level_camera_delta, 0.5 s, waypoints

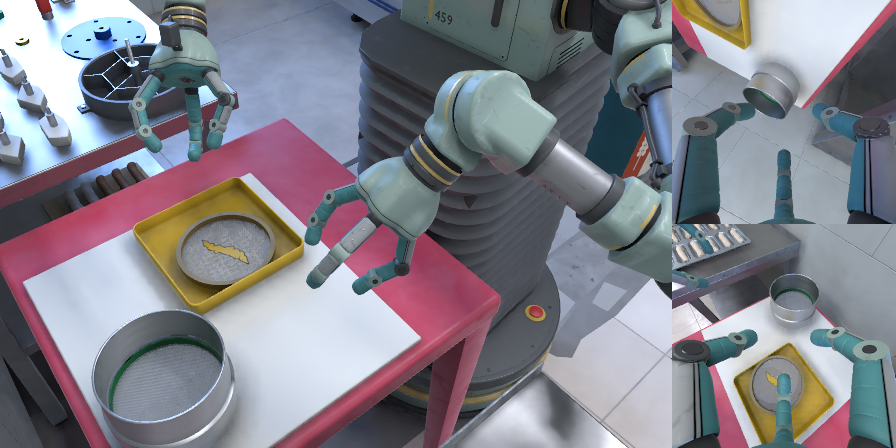R -196 504 632, 5 61 -79, -89 39 25, 67, tips 0 -41 143, 36 21 144, -36 21 143. L -7 535 454, -64 74 -21, 77 63 -10, 73, tips 0 45 147, 39 -23 146, -39 -22 147. Base. Camera 1457, 0 72 70, 100 0 0

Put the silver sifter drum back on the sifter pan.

done
